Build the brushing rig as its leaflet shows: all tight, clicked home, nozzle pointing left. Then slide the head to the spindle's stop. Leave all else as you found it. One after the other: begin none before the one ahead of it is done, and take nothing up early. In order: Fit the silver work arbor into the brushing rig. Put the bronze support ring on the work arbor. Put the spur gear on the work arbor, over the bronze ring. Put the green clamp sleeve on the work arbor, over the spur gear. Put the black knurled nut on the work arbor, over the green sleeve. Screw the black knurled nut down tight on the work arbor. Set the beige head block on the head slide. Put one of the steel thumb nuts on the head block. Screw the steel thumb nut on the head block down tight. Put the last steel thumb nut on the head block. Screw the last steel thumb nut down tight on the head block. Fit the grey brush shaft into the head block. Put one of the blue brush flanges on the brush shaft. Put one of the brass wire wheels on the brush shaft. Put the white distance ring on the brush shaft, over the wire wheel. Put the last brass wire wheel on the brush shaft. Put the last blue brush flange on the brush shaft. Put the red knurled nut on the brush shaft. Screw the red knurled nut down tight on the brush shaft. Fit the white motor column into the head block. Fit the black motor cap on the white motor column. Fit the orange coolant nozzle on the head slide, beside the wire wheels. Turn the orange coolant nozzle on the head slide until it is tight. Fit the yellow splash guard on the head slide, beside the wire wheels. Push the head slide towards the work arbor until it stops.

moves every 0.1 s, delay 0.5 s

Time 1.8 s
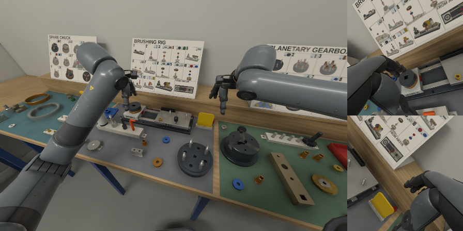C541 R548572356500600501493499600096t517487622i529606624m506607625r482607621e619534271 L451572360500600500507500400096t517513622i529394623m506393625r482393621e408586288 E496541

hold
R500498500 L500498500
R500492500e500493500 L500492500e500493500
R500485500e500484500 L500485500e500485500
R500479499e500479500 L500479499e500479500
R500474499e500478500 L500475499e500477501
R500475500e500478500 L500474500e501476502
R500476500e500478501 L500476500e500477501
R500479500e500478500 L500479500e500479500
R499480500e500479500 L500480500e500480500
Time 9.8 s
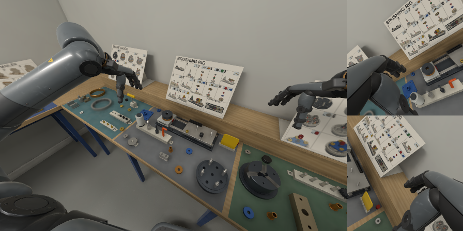C542 R600564322500600500509500600096t517487622i529606623m506607625r482607621e623526210 L460564359500600500458500409096t517513622i529394623m506393625r482393621e386556287 E515542

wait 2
E488500
E463500
E435500
E420500
E428500
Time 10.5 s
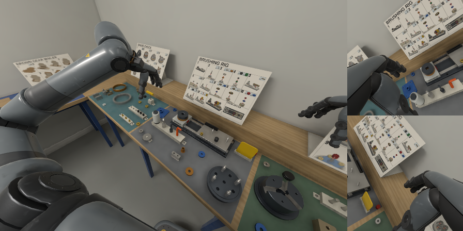C542 R610564310500600500520500598096t517487622i529606623m506607625r482607621e620526197 L475564363500600500448500414096t517513622i529394623m506393625r482393621e393556299 E522542

E454500
hold
hold
hold
hold
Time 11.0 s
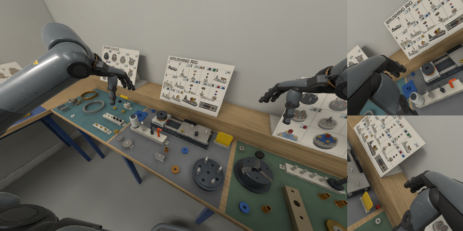C542 R586564335500600500494500600096t517487622i529606623m506607625r482607621e624526228 L442564352500600500472500404096t517513622i529394623m506393625r482393621e378556269 E507542

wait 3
Lr500504501
Lr502523500
Lr505557482
Lr504559456
Lr502539451
hold
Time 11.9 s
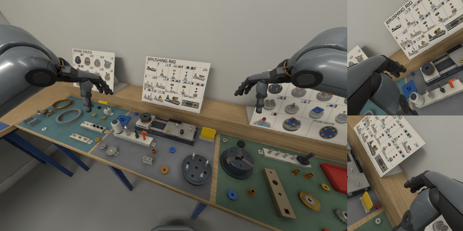C542 R573564344500600500482500598096t517487622i529606623m506607625r482607621e623526243 L428564344500600500483500401096t517513622i529394623m506393625r482393621e375556255 E500542

hold
Lr500500494
L500503501500502500500t500496501i500503501m500504500r500499495
L499513505500507500500t500491502i499509501m500509500
L498526509500512500500t500489501i499511501m500512500
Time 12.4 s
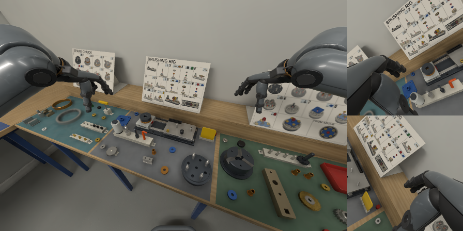C542 R573564344500600500482500598096t517487622i529606623m506607625r482607621e623526243 L428564344500600500483500401096t517513622i529394623m506393625r487459582e375556255 E500542

L498537514500517500500t500488501i499512500m500512500
L497544517500521500500t500488500i499511500m500512500
L497548518500523500500t500488500i499511500m500512500
L497548518501523500500t500488500i499512500m500512500
L498548518501523500500t500488500i499511500m500512500
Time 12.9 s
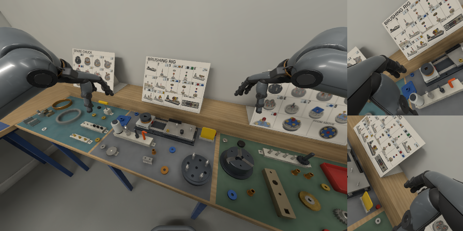C542 R573564344500600500482500598096t517487622i529606623m506607625r482607621e623526243 L428565345500600500481500402096t517511623i529396624m506395625r487460567e375558255 E500542

L497547518500523500500t500495500i500502500m500502500
L497545517500523500500t500502500i500501500m500501500
L498542516501521500500t500499500i500503500m500503500
L498533512501516500500t500493499i500505499m500505499
L498522508500511500500t500500499i500501500m500501500
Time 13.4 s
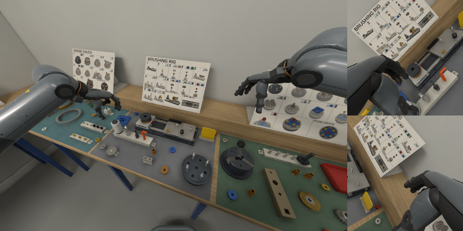C542 R573564344500600500482500598096t517487622i529606623m506607625r482607621e623526243 L426590354500600500444500417057t517490624i527417625m506417625r487460566e377570257 E500542

L499510503t500499500i500501500m500501500
Lt501489499i500506500m500506499r500500499
Lt500498500i500501500m500501500r500500501
L500499500r500500501
L502502501
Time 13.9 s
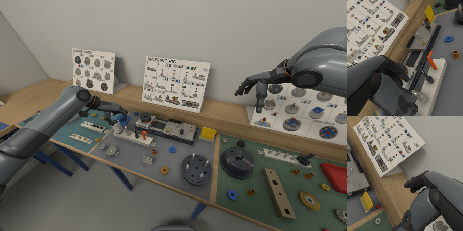C542 R573564344500600500482500598096t517487622i529606623m506607625r482607621e623526242 L425611361500600500418500443046t517485624i526423625m506423625r487460566e383580266 E500542

L507510504
L510518507
L509524506
L506528504
L503530502
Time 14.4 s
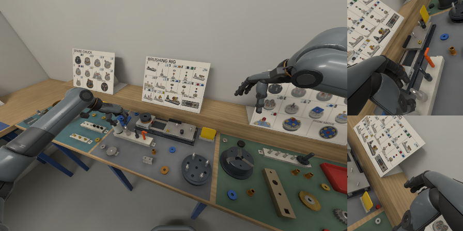C542 R573564344500600500482500598096t517487622i529606623m506607625r482607621e623526243 L425615363500600500414500448036t517479623i526426625m506426624r487460567e384581268 E500542

L500529500
L500525499
L500520499
L500515500
L500511500t500497500i500504500m500504500
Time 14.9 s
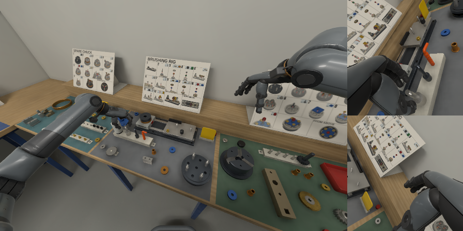C542 R573564344500600500482500598096t517487622i529606623m506607625r482607621e623526242 L429625365500600499414500448039t517481623i526425625m506425624r487460567e387585269 E500542

L500506500501501500500t500491500i499509500m500509500
L500501500t500489500i499512500m500512500
L500499500500500500500t500490500i500505500m500510500
Lt500498500i499506500m500505500
Lt501493498i500505498m500504498r500500499
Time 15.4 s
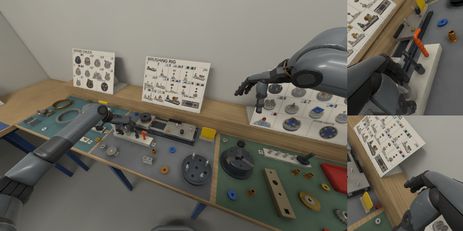C542 R573564344500600500482500598096t517487622i529606623m506607625r482607621e623526243 L429638365500600500414500448039t517481623i526425625m506425624r487460567e390589269 E500542

Lt502479493i499512496m500510495r500500497
Lt504467486i499516493m500515492
L500498500t504467486i499516494r500500497
L500493500t504466486i499518494m500517493r500500497
L500487500m500517492r500500497
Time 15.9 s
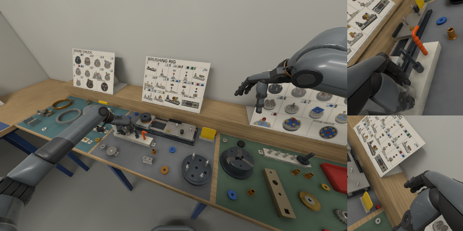C542 R573564344500600500482500598096t517487622i529606623m506607625r482607621e623526243 L429639365500600500414500449022t517473624i525434625m506435625r487460567e390590269 E500542

L500481500t504468487r500500497
L500477500t504470488i499517494m500516493r500500497
L500475500t503473490i499515495m500515494e494488500
L500478499t503475491i499514495m500513494r500499497
L500487499t503477492i499513496m500513495
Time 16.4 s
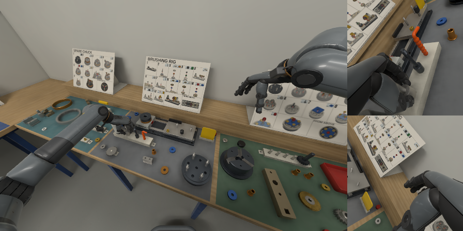C542 R573564344500600500482500598096t517487622i529606623m506607625r482607621e623526242 L429638365500600500414500449018t517471623i525436624m506436625r487460563e390589269 E500542

Lm500512495
Lt503478493i499512496r500499499
Lt503479493
L501496501r500499499
L505487505
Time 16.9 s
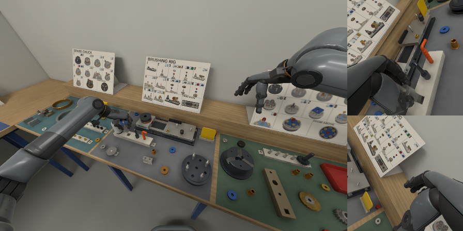C542 R573564344500600500482500598096t517487622i529606623m506607625r482607621e623527243 L429627365500600500414500449019t517471623i525436625m506436625r487459558e388585269 E500542

L512479513t502477492
L521476523
L527478531500499500500
L531480535501499499500
L532483536
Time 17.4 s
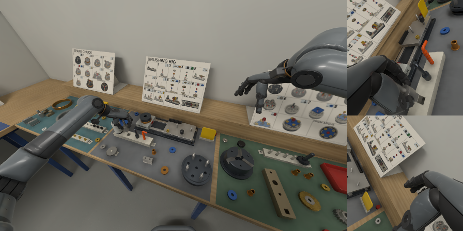C542 R573564344500600500482500598096t517487622i529606623m506607625r482607621e623526242 L429626366500600500414500449019t517472623i525436625m506436625r486458557e388585269 E500542

L531486536501500499500
L529491532
L522501524
L513508514
L505507506
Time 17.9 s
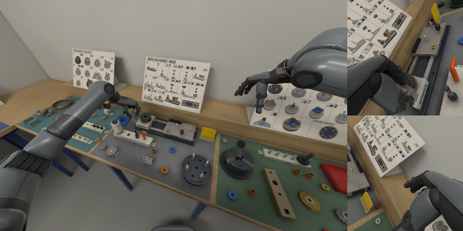C542 R573564344500600500482500598096t517487622i529606623m506607625r482607621e623526242 L442615380501600500415501448019t517471623i525436625m506436625r486457556e396581284 E500542

hold
hold
L499499499501499500500
L500499500
hold
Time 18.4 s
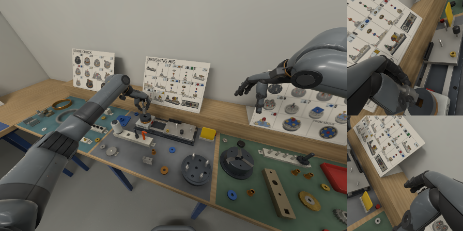C542 R573564344500600500482500598096t517487622i529606623m506607625r482607621e623526242 L453615393502600500414501448019t517471623i525436625m506436625r486457556e411577297 E500542

L500501500
L497509500499501499500
L496515501
L497514501499501499500
L499511500
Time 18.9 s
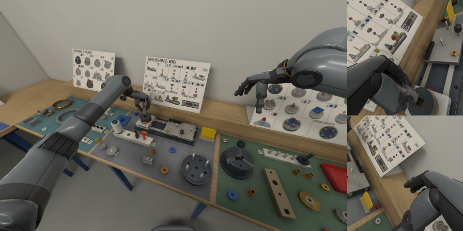C542 R573564344500600500482500598096t517487622i529606623m506607625r482607621e623527242 L453615394501600501415502448019t517471623i525436625m506436625r486457556e411578297 E500542

L499509499
L499507499
L500503500
hold
hold
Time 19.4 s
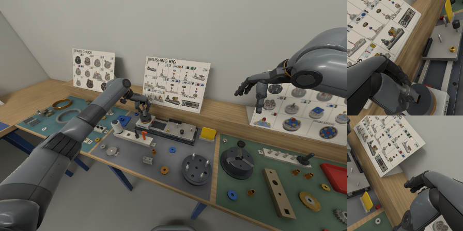C542 R573564344500600500482500598096t517487622i529606623m506607625r482607621e623526242 L452620394503600500414502449019t517471623i525436625m506436625r486457556e412579298 E500542

Lt503477492i499513496m500513494
hold
hold
L500498499
hold
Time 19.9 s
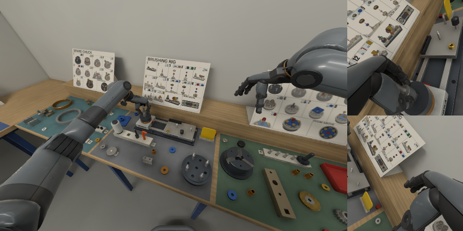C542 R573564344500600500482500598096t517487622i529606623m506607625r482607621e623526242 L452623394503600500414502449019t517471623i525436625m506436625r486457556e413580297 E500542

hold
L500503499
L500508500
L500509500
L500507500
hold
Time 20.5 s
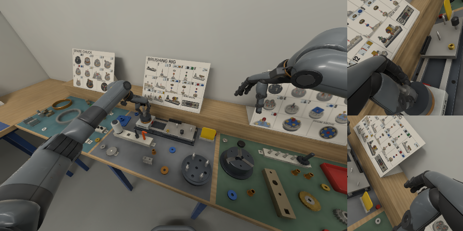C542 R573564344500600500482500598096t517487622i529606623m506607625r482607621e623526242 L452623394503600500414502449019t517471623i525436625m506436625r486457556e413580297 E500542

L500501499
hold
hold
Lt501488497i500506498m500507497
L500500499t500501500i500501500m500501500
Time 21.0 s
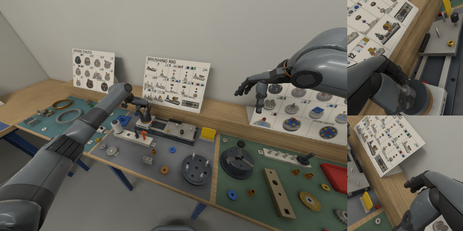C542 R573564344500600500482500598096t517487622i529606623m506607625r482607621e623527242 L452627394503600500414502449019t517471623i525437625m506436624r486457556e414581297 E500542

L500499500i500499500m500499500
L500497500t500501500i500498500m500499500
L500487500t500501500i500498500m500498500
L500474500t500502500i500497500m500498500
L500461499t500508500i501491500m500491499r500501504
L500453498r500502506
L501450497m500494500r500502508
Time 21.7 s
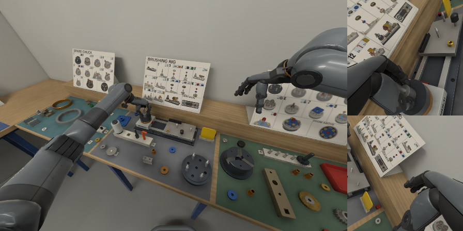C542 R573564344500600500482500598096t517487622i529606623m506607625r482607621e623527243 L452626394503600500414502449022t517474623i525435625m506435625r486457556e414581297 E500542

L503453492500501500500t500501500i500499499m500499500e491482502
L508474477498504500500t500504500i500496499m500496500r500500504
L513496463496508500500i500496500
L516512456495509500500m500497500
L516518456496509500500r500500501
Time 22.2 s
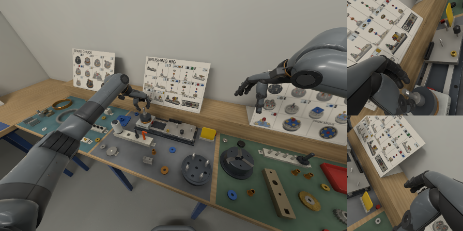C542 R573564344500600500482500598096t517487622i529606623m506607625r482607621e623527243 L452611394503600500414502449037t517480623i526427625m506427624r487459560e411577298 E500542

L516522456496509500500
L517521456496509499500
L517521455495508499500
L517521455495508500500
L517521455496509500500
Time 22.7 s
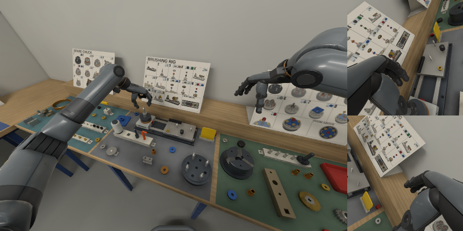C542 R573564344500600500482500598096t517487622i529606623m506607625r482607621e623527243 L457601380502600496410500457046t516485623i526422625m506421624r487460566e404576294 E500542

L517520456496509500500
L516520457496509500500
L516520457496509500500
L517521456496509500500e494508485
L516521456496508500500
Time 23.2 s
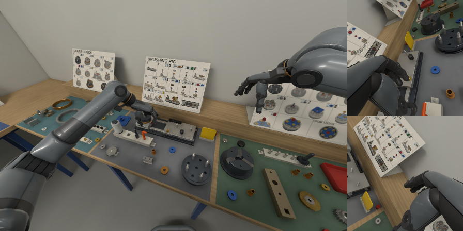C542 R573564344500600500482500598096t517487622i529606623m506607625r482607621e623527243 L466612356501599489404498471047t516485623i526421625m506421624r487460567e398585283 E500542

L515522458495509500500
L514523462496509500500
L511524473497506500500
L506522484
L503513493
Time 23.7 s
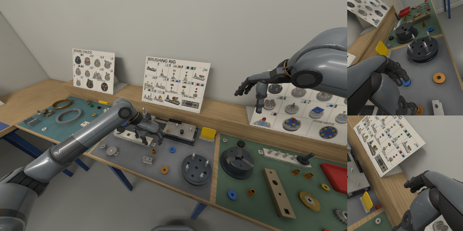C542 R573564344500600500482500598096t517487622i529606623m506607625r482607621e623527243 L475622332499599483401497488047t516485623i526421625m506421624r487460567e394591274 E500542

hold
hold
hold
hold
hold
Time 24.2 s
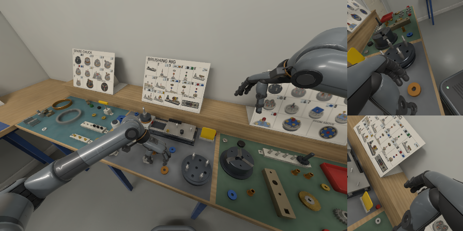C542 R573564344500600500482500598096t517487622i529606623m506607625r482607621e623527243 L481634315496597478400496499047t516485623i526421625m506421624r487460567e394595269 E500542

L499501501
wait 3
Lt500501500i500499500m500501500
Lt500507501i501492501m500510497
Lt500516501i501483501m500527479
Lt501523499i502480500m500532461
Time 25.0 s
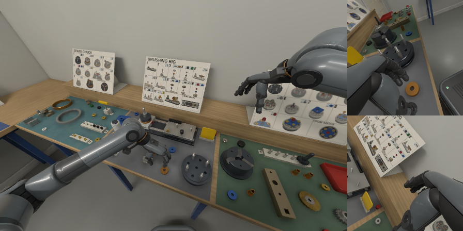C542 R573564344500600500482500598096t517487622i529606623m506607625r482607621e623527243 L482636315496597478400496499047t516485623i526421625m506421624r487460567e394596268 E500542

Lt501521498i502482498m500522462
Lm500508473
Lm500501489
Lm500500494
hold
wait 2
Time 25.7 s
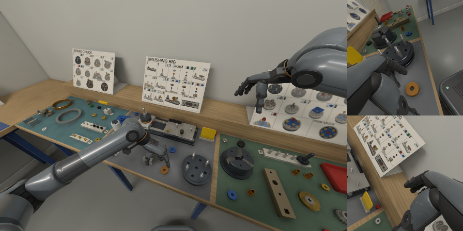C542 R573564344500600500482500598096t517487622i529606623m506607625r482607621e623527243 L482636315496597478400496499060t517504624i528402626m506453594r487460567e394596268 E500542

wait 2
L501501500t500489502i500505501
L502502500t500484501i499510501
L503503500t500484497i499511501
L502503499t500488492i499512497
L502502499t500488486i499511492
L503504499t499493490i499512486
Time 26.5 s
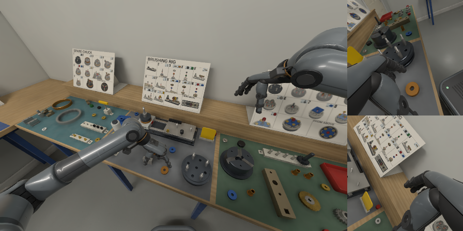C542 R573564344500600500482500598096t517487622i529606623m506607625r482607621e623527243 L482636315496597478400496499070t517512622i529395624m506456575r487460567e394596268 E500542

L509511498t500496494i500509487
L514519497t500498496i500503493
L513524497t500498499i500500501
L510525498t500494498i500504501m500500498r500500498
L505521498t500499500i500502499m500500499r500501500
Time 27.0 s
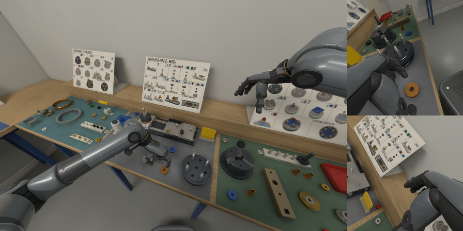C542 R573564344500600500482500598096t517487622i529606623m506607625r482607621e623527243 L483637315496597478400496499039t518490616i527414622m506456575r487460567e395597269 E500542

L501515499t500497500i500505497m500500498r500500499
L500511500t500503500i500498498m500500501r500500501
L500509500i500498499
L500506500
hold
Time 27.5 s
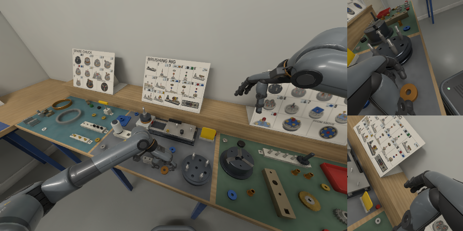C542 R573564344500600500482500598096t517487622i529606623m506607625r482607621e623527243 L489648313496597477400496500027t517483608i527423611m506456574r487460566e399601269 E500542

hold
L499500500i500499501
Lt500498500i500502501
Lt500495500i500504501
L500500500i500505500
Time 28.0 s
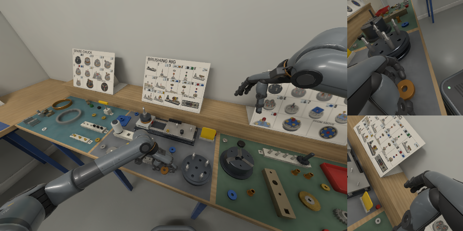C542 R573564344500600500482500598096t517487622i529606623m506607625r482607621e623527243 L489653314496597478400496499029t517485608i527423608m506456575r487460567e400603268 E500542

Lt500496500i500505500
Lt500497500i500505500
Lt500500499i500502499
Lt500496499i499506498m500500498r500500498
Lt501491497i499509496m500500497r500500497
Lt501489497i499510496
Lt501488497i499511496m500500497r500500497
